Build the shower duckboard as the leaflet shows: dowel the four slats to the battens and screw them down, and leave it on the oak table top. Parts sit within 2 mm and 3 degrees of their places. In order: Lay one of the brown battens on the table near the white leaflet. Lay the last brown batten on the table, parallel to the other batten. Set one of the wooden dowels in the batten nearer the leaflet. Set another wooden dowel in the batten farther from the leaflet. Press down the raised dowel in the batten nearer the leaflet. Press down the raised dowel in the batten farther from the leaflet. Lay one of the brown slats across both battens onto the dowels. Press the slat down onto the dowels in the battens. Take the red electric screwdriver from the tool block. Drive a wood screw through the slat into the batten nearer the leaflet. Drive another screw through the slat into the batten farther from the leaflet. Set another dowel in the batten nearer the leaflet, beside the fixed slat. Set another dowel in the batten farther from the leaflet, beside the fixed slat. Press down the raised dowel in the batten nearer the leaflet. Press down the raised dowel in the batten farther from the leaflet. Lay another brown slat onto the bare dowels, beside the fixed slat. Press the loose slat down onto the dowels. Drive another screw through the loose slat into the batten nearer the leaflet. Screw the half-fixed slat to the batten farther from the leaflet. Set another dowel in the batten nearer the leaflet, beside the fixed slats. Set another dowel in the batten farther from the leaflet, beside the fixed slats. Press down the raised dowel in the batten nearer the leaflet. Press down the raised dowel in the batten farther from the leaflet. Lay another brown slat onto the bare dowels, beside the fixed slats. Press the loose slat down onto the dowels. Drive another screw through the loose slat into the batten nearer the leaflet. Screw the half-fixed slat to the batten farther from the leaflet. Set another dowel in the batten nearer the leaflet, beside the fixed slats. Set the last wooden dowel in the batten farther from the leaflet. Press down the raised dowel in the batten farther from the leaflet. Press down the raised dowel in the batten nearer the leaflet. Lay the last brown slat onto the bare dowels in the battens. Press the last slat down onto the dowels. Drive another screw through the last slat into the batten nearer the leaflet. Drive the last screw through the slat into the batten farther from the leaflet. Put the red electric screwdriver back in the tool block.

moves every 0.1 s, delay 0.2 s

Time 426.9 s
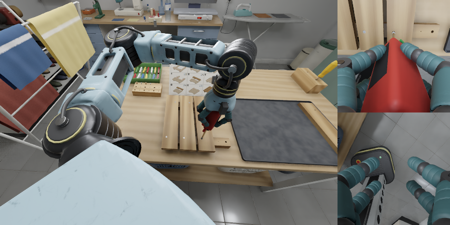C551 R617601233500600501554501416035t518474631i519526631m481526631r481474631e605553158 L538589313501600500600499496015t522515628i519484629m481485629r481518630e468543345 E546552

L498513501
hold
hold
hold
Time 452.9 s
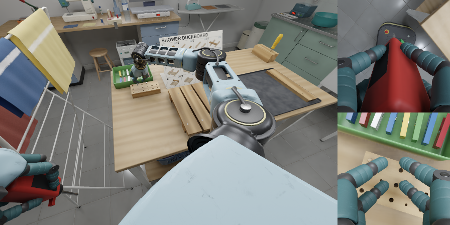C551 R450615407472588537580500560014t519485631i519515631m481515631r481485631e529559348 L434574258500600499545501589015t522515628i519484630m481485629r481518630e395534195 E448552

R486498501 Li498543467m498543464r498454466
R495498500501499501500 Li498543467m498543464r498454466
Li498543467m498543464r498454466
Li498543467m498543464r498454466
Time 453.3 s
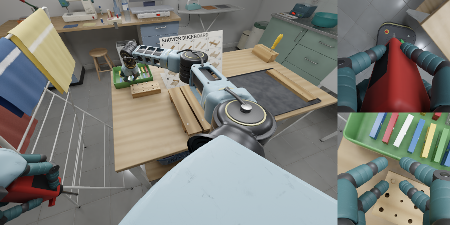C551 R440615408470588537577500564014t519485631i519515631m481515631r481485631e522560347 L435574258500600500545501589015t522515628i519484630m481485629r481518630e396534195 E449552

Li498543467m498543464r498454466
Li498543468m498543464r498454467
R501499499 Li498543468m498543464r498454467
R501504499 Li498543468m498543464r498454467
R502512499 Li498543467m498543464r498454466
R502517498 Li498543467m498543464r498454466
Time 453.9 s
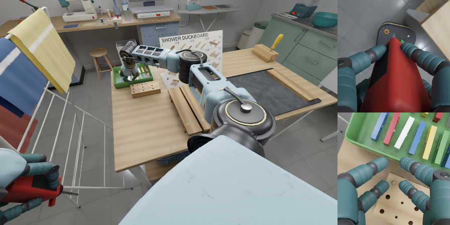C551 R440615409469588537577500564014t519485631i519515631m481515631r481485631e522560347 L435574258500600500545501589015t522515628i519484630m481485629r481518630e395535195 E449552

R502516498 Li498543468m498543464r498454467
R501512498 Li498543468m498543464r498454467
R501510498 Li498543468m498543464r498454467
R501507498 Li498543468m498543464r498454467
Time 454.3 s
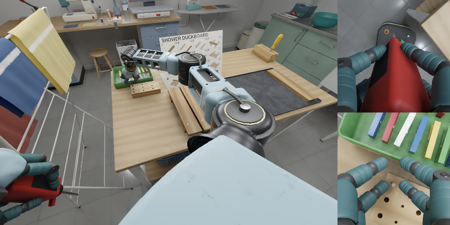C551 R440621409469588537577500564014t519485631i519515631m481515631r481485631e521562346 L435574258500600500545501589015t522515628i519484630m481485629r481518630e395534195 E448552

Li498543468m498543464r498454467
Li498543468m498543464r498454467
R501500499 Li498543468m498543464r498454467
Rr500499500 Li498543468m498543464r498454467
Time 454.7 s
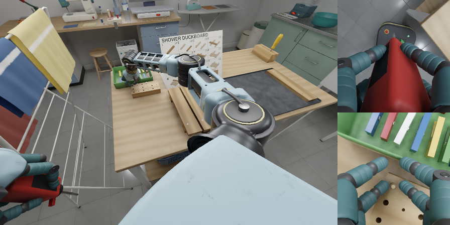C551 R440623409469588537577500564014t519485631i519515631m481515631r481485631e521563346 L435574258500600500545500589015t522515628i519484630m481485629r481518630e395535195 E448552

Li498543468m498543464r498454467
Li498543468m498543464r498454467
Li498543468m498543464r498454467
R500500498t500504500i500496500m500496500r500504500 Li498543468m498543464r498454467
Li498543468m498543464r498454467
Rt500504500i500496500m500496500r500504500 Li498543468m498543464r498454467
Rt500504500i500495500m500496500r500505500 Li498543468m498543464r498454467
Rt500504500m500496500 Li498543468m498543464r498454467
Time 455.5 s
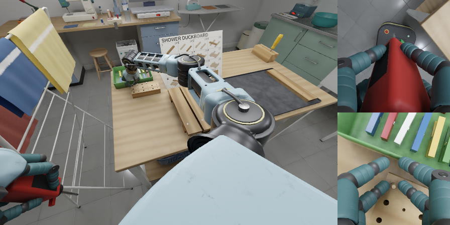C551 R440623409469588537577500564008t519488631i519512631m481512631r481487631e521563346 L434574258500600500545500589015t522515628i519484630m481485629r481518630e395535195 E448552

Rt500504500i500495500m500495500r500505500 Li498543468m498543464r498454467
Rt500504500i500495500m500501500r500500499 Li498543468m498543464r498454467
Rt500501499i500497499m500496498r500505498 Li498543468m498543464r498454467
Rt500504498i500493496m500490496r500510496 Li498543468m498543464r498454467
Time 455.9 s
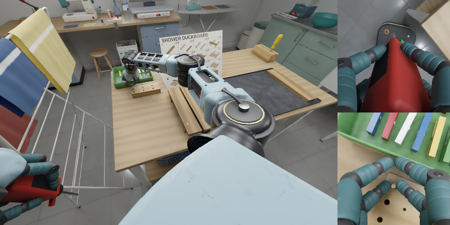C551 R440623409469588537577500564000t519493631i519508631m481510632r481489632e521563346 L434574258500600500545500589015t522515628i519484630m481485629r481518630e395535195 E448552

Rt500501499i500497498m500494498r500506498 Li498543468m498543464r498454467
Rm500495498 Li498543468m498543464r498454467
Li498543468m498543464r498454467
Li498543468m498543464r498454467
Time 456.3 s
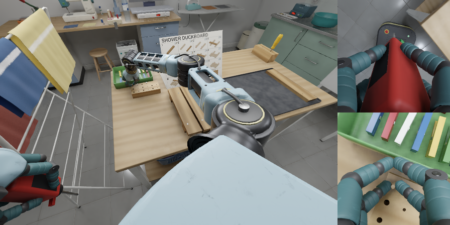C551 R440623409469588537577500564000t519493631i519506630m481509631r481489631e521563346 L434574258500600500545500589015t522515628i519484630m481485629r481518630e395535195 E448552

Rt500502499 Li498543468m498543464r498454467
Li498543468m498543464r498454467 E508500
Li498543468m498543464r498454467 E531500
Li498543468m498543464r498454467 E558500
Li498543468m498543464r498454467 E575500
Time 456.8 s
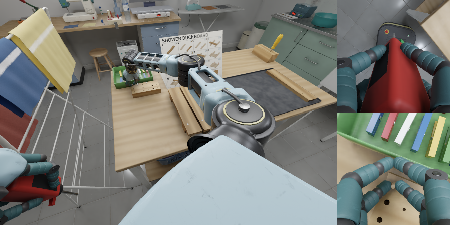C551 R441623409470588537577500564000t519493630i519507631m481509631r481489631e521563346 L435574259500600500546500589015t522515628i519484630m481485629r481518630e395535196 E449552

Li498543468m498543464r498454467 E569500
Li498543468m498543464r498454467 E545500
Li498543468m498543464r498454467
Li498543468m498543464r498454467
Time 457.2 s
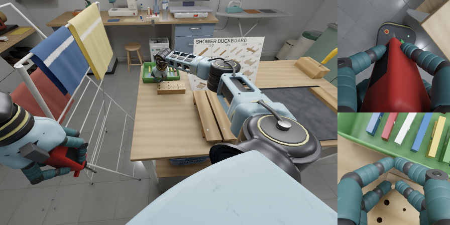C551 R490623418480588544591500541000t519493630i519507631m481509631r481489631e551563337 L444574275500600500567500574015t522515628i519484630m481485629r481518630e390535225 E464552

Li498543468m498543464r498454467
Li498543468m498543464r498454467
Li498543468m498543464r498454467
Li498543468m498543464r498454467
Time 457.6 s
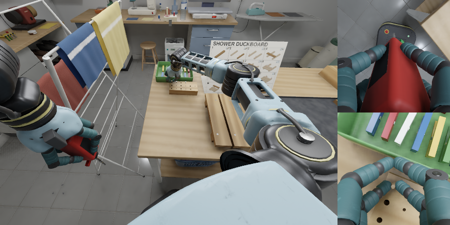C551 R504623419484588545594500534000t519493630i519507631m481509631r481489631e559563333 L448574279500600500573500569015t522515628i519484630m481485629r481518630e389535233 E468552

R501499499 Lt497470482i498543468m498543464r498454467
R501494499 Li498543468m498543464r498454467
R501488499 Li498543468m498543464r498454467
R500483499 Li498543468m498543464r498454467
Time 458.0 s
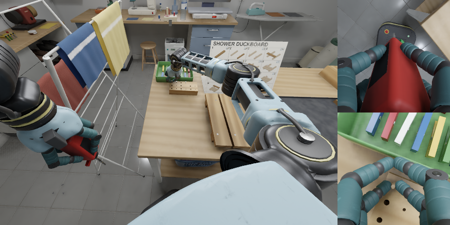C551 R505623419484588545594500534000t519493630i519507631m481509631r481489631e559563332 L448574279500600500573501569015t522515628i519484630m481485629r481518630e389535233 E468552

R500479497 Li498543468m498543464r498454467
R499472494 Li498543468m498543464r498454467
R496468486500499500500 Li498543468m498543464r498454467
R490473469500497500500 Li498543468m498543464r498454467
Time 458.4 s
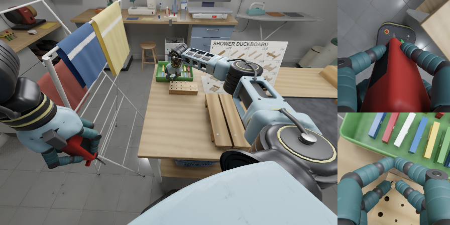C551 R505616418484588546594500534000t519493630i519507631m481509631r481489631e561560332 L448574279500600500573501569015t522515628i519484630m481485629r481518630e389534233 E468552

R485482452500495500500 Li498543468m498543464r498454467
R481491438500494500500 Li498543468m498543464r498454467
R479496432499494500500 Li498543468m498543464r498454467
R478499429499494500500 Li498543468m498543464r498454467
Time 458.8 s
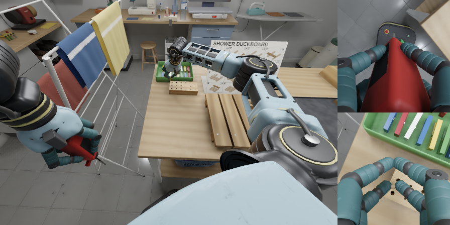C551 R500609405482587546592499538000t519493630i519507631m481509631r481489631e570558330 L448574279500600500573501569015t522515628i519484630m481485629r481518630e389535233 E468552

R478500429498494500500 Li498543468m498543464r498454467
R478500430498494500500 Li498543468m498543464r498454467
R480500434498494500500e502499499 Li498543468m498543464r498454467
R482500442499494500500e501497500 Li498543468m498543464r498454467
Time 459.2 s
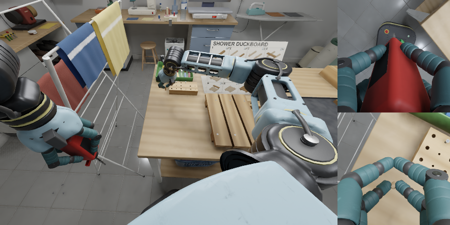C551 R493608380479587544589499545000t519493630i519507631m481509631r481489631e576558328 L448574279500600500573501569015t522515628i519484630m481485629r481518630e389535233 E468552

R485500451499495500500 Li498543468m498543464r497454467
R489501463 Li497543468m498543464r497454467
R492501475499498500500 Li497543468m498543464r497454467
R496500486 Li497543468m498543464r497454467
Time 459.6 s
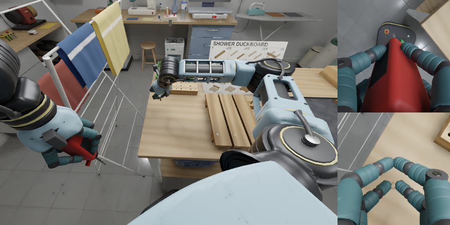C551 R487608363476587543587500550000t519493630i519507631m481509631r481489631e576557329 L448574279500600500573501569015t522515628i519484630m481485629r481518630e389535233 E468552

Li497543468m498543464r497454467
Li497543468m498543463r497454466
Li497543468m498543463r497454466
Li497543468m498543464r497454467
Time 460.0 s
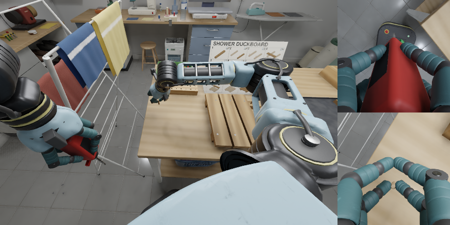C551 R486608360476588542586500550000t519493630i519507631m481509631r481489631e576557329 L448574279500600500573501569015t522515628i519484630m481485629r481518630e389535233 E468552

Li497543468m498543464r497454467 B500499499
Li497543468m498543463r497454466 B499495496
Li497543468m498543463r497454466 B497487490
Li497543468m498543463r497454467 B495478483
Li497543468m498543463r497454467 B493471477
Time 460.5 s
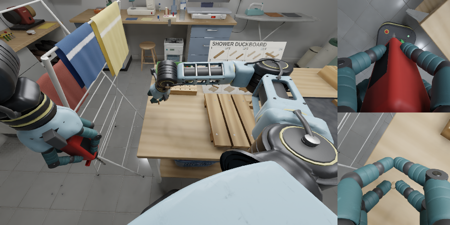C551 R487608360476588542586499550000t519493630i519507631m481509631r481489631e577557329 L448574279500600500573500569015t522515628i519484630m481485629r481518630e391535234 E468552

Li497543468m498543463r497454467 B492464471
R503500500 Li497543468m498543463r497454466 B490457465
Li497543468m498543463r497454466 B488451461
Li497543468m498543463r497454467 B487446457
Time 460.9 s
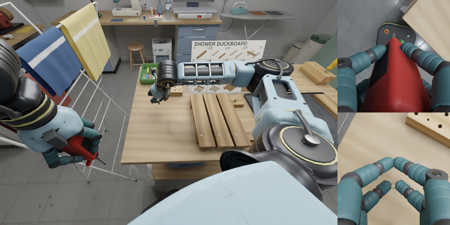C551 R486608360476588542586500550000t519493630i519507631m481509631r481489631e577557329 L448574279500600500573500569015t522515628i519484630m481485629r481518630e390534233 E468552

Li497543468m498543463r497454467 B486442454
Li497543468m498543463r497454467 B485439451
Li497543468m498543463r497454466 B484438450
Li497543468m498543463r497454466 B484437449
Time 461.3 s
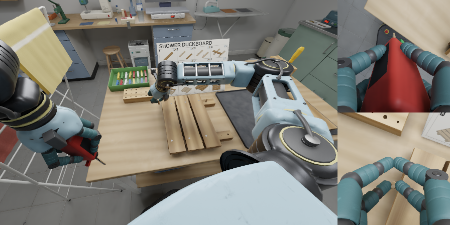C551 R486608359476588542586500550000t519493630i519507631m481509631r481489631e576557328 L448574279500600500573500569015t522515628i519484630m481485629r481518630e390534233 E468552

Li497543468m498543463r497454467 B484437449
Li497543468m498543463r497454467 B485438450
Li497543468m498543463r497454467 B485441453
Li497543468m498543463r497454467 B486444455
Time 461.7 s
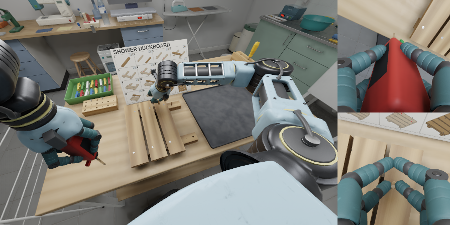C551 R486608359476588542586500551000t519493630i519507631m481509631r481489631e576557328 L448574279500600500573501569015t522515628i519484630m481485629r481518630e389534233 E468552

Li497543468m498543463r497454467 B487448459
Li497543468m498543463r497454467 B489454463
Li497543468m498543463r497454467 B491460468
Li497543468m498543463r497454467 B493467473
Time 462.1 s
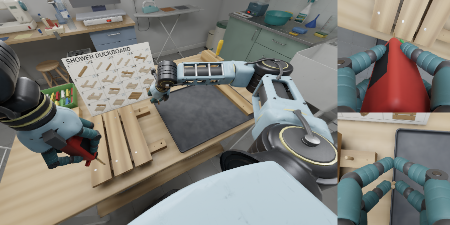C551 R486609359475588542586500551000t519493630i519507631m481509631r481489631e571557328 L447574279499600499573501569015t522515628i519484630m481485629r481518630e386534230 E468552

Li497543468m498543463r497454467 B494475480
Li497543468m498543463r497454467 B496483486
Li497543468m498543463r497454467 B498491493
Li497543468m498543463r497454467
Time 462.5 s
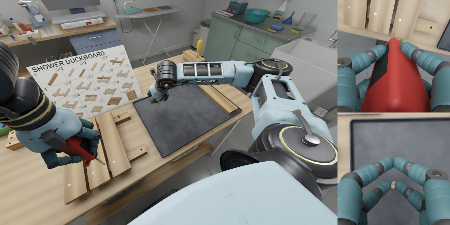C551 R485609359475588542586500551000t519493630i519507631m481509631r481489631e574557328 L447574279499600499573501569015t522515628i519484630m481485629r481518630e388535232 E468552

Li497543468m498543463r497454467
Li497543468m498543463r497454467
Li497543468m498543463r497454467
Li497543468m498543463r497454467
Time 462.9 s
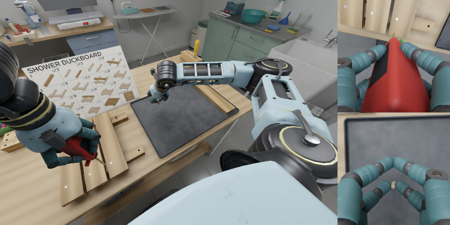C551 R486608360476588542586500551000t519493630i519507631m481509631r481489631e576557329 L448574279500600500573500569015t522515628i519484630m481485629r481518630e390535233 E468552

Li497543468m498543463r497454467
Li497543468m498543463r497454467
Li497543468m498543463r497454467
Li497543468m498543463r497454467
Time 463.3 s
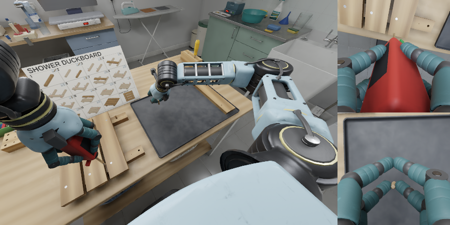C551 R486608360476588542586500551000t519493630i519507631m481509631r481489631e576557329 L448574279500600500573501569015t522515628i519484630m481485629r481518630e389535233 E468552

Li497543468m498543463r497454467
Li497543468m498543463r497454467
Li497543468m498543463r497454467
R500499496 L498499498i497543468m498543463r497454467
R496499484500499500500 L485498494i497543468m498543463r497454467
R490499468500497500500 L470498489i497543468m498543463r497454467
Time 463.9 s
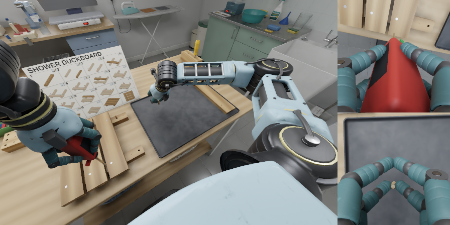C551 R486608359476588542586500551000t519493630i519507631m481509631r481489631e576557329 L448574279500600500573501569015t522515628i519484630m481485629r481518630e389535233 E468552

R484499449500496500500 L451498482i497543468m498543463r497454467
R479499435500495500500 L437498477i497543468m498543463r497454467
R477500427500494500500 L428498475i497543468m498543463r497454467
R477501424500494500500 L425498474i497543468m498543463r497454467
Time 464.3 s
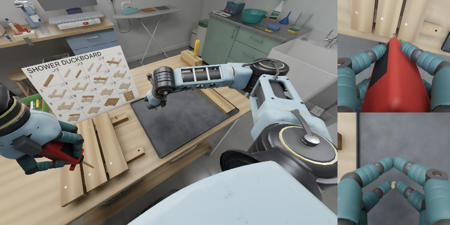C551 R481608345474587541584500554000t519493630i519507631m481509631r481489631e572558330 L433573275500600500573500569015t522515628i519484630m481485629r481518630e383538220 E468552

R477505425499494500500 L425499475i497543468m498543463r497454467
R479510427499494500500e448510507 L427499475i497543468m498543463r497454467
R481516435499494499500 L434499478i497543468m498543463r497454467
R485518445500495500500 L444498480500500501500i497543468m498543463r497454467
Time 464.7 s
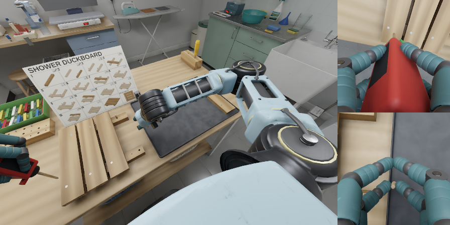C551 R474610319471587539580500560000t519493630i519507631m481509631r481489631e557562333 L407573267501600500573499569015t522515628i519484630m481485629r481518630e381544199 E468552

R489516460499496500500 L459498485i497543468m498543463r497455467
R493512472499497500500 L472498490i497543468m498543463r497455467
R498507485 L486498495i497543468m498543463r497454467
Li497543468m498543463r497454467
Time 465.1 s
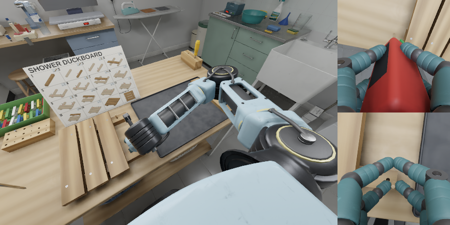C551 R469616303470588537577500564000t519493630i519507631m481509631r481489631e544566333 L390574261501600500573499569015t522515628i519484630m481485629r481518630e382546190 E468552

Li497543468m498543463r497454467
Li497543469m498543463r497455467
R501499499 Li497543469m498543463r497455467
Lt497470481i497543468m498543463r497454467
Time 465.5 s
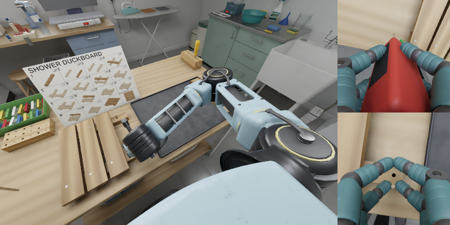C551 R469617301469588537576500565000t519493630i519507631m481509631r481489631e542567332 L388574260500600500573500569015t522515628i519484630m481485629r481518630e382546189 E468552

Li497543468m498543463r497455467
R502500500 Li497543469m498543463r497455467
R503500501 L503498500i497543469m498543463r497454467
Li497543469m498543463r497454467
Li497543469m498543463r497455467
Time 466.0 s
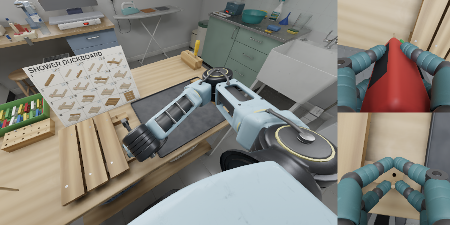C551 R468617301469588537576500565000t519493630i519507631m481509631r481489631e542567333 L388574260500600500573500569015t522515628i519484630m481485629r481518630e382546189 E468552

L502498500i497543469m498543463r497455467
Li497543469m498543463r497455467
Li497543469m498543463r497455467
R500501501 Li497543469m498543463r497455467
R497504505 Li497543469m498543463r497455467
R496507506 Li497543469m498543463r497455467
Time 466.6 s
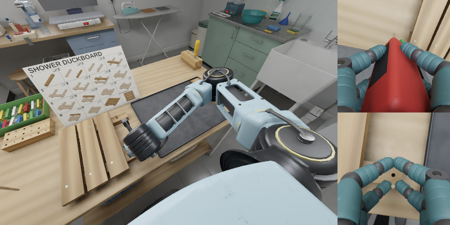C551 R469617302469588536576500565000t519493630i519507631m481509631r481489631e543567333 L389573261500600500573500569015t522515628i519484630m481485629r481518630e382546190 E468552

R497508505 Li497543469m498543463r497455467
R500506502 Li497543469m498543463r497455467
Li497543468m498543462r497455467
Li497543468m498543462r497455467
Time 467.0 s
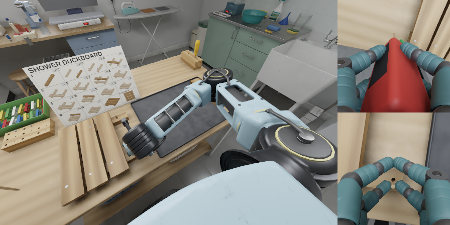C551 R467619304469588536576500565000t519493630i519507631m481509631r481489631e543567332 L389573261500600500573500569015t522515628i519484630m481485629r481518630e382546190 E468552

Li497543469m497543463r497455467
Li497543469m497543463r497454467
R501500500 Li497543469m497543463r497455467
R500501500 Li497543468m497543462r497455467
R500503500 Li497543468m497543462r497455467
R500504500 Li497543469m497543463r497455467
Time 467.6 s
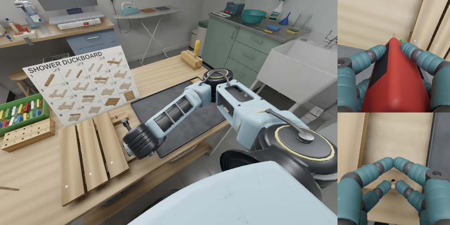C551 R467620304469588537576500565000t519493630i519507631m481509631r481489631e543568332 L389573261500600500573500569015t522515628i519484630m481485629r481518630e382546190 E468552

R500505500 Li497543469m497543463r497454467
R501505500 Li497543469m497543463r497455468
R501505500 Li497543468m497543462r497455467
R501504500 Li497543468m497543462r497455467
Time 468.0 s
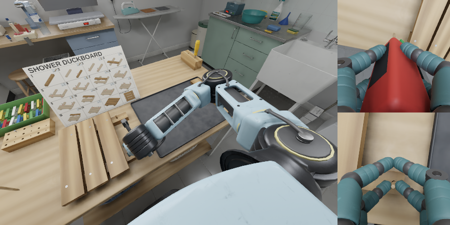C551 R467621304469588537576500565000t519493630i519507631m481509631r481489631e542568332 L389573261500600500573500569015t522515628i519484630m481485629r481518630e382546190 E468552

Li497543469m497543463r497454468
Li497543469m497543463r497455468
Li497543469m497543463r497455467
Li497543469m497543463r497454467
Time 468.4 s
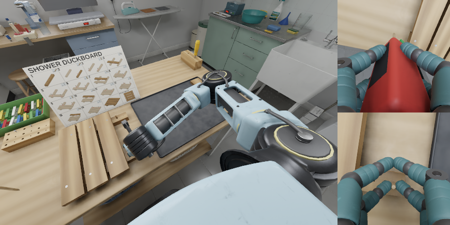C551 R466623304469588536576500565000t519493630i519507631m481510631r481490631e542569332 L389573261500600500573500569015t522515628i519484630m481485629r481518630e382546190 E468552

Li497543468m497543462r497454467
Li497543468m497543462r497454467
R501498500 Li497543469m497543463r497454467
R501496500 Li497543469m497543463r497454467
R501494500 Li497543469m497543463r497455467
R501491499m500495498 Li497543468m497543462r497455467
R502490499t500501500i500499499m500496499r500504499 Li497543468m497543462r497454467
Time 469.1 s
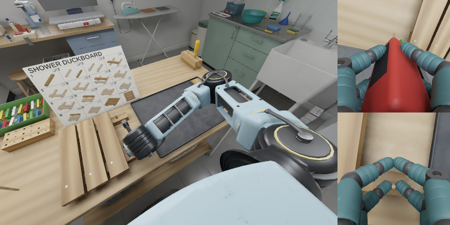C551 R466622304469588536576500565000t519493630i519507631m481510631r481490631e542568332 L389573261500600500573500569015t522515628i519484630m481485629r481518630e382546190 E468552

R502491499t500501500m500498499r500502499 Li497543468m497543462r497454467
Rm500499500 Li497543469m497543463r497454467
Li497543469m497543463r497454467
Ri500499500r500500501 Li497543468m497543462r497455467
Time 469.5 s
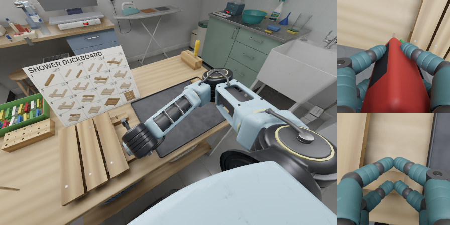C551 R466619304469588536576500565000t519493631i519507630m481507630r481492630e542567332 L389573260500600500573500569015t522515628i519484630m481485629r481518630e382546190 E468552

Rt500501500 Li497543468m497543462r497455467
Li497543468m497543462r497454467
R503497502500498500500t500497501i500502501m500503501r500497501 Li497543469m497543463r497454468
R507491506499495499500t500482502i500517502m500518502r500483502 Li497543469m497543463r497454468
R512489514497490498500t500466501i500533501m500534501r500467501 Li497543468m497543462r497454467
R517492522496485496500t500465499i500535499m500535500r500466499 Li497543469m497543463r497454467
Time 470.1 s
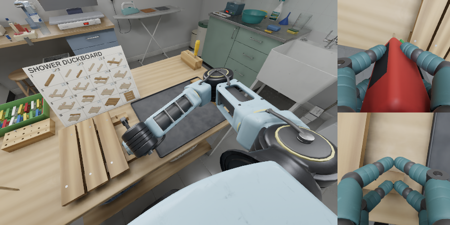C551 R467618305469588536575500566008t519488632i519512632m481512631r481487632e544566333 L389574261500600500573500569015t522515628i519484630m481485629r481518631e382546190 E468552

R519498525495483495500r500476498 Li497543469m497543463r497454467
R516500521496486496500 Li497543469m497543463r497454467
R511500514497491498500 Li497543469m497543463r497454467
R506500506499495499500 Li497543469m497543463r497454467
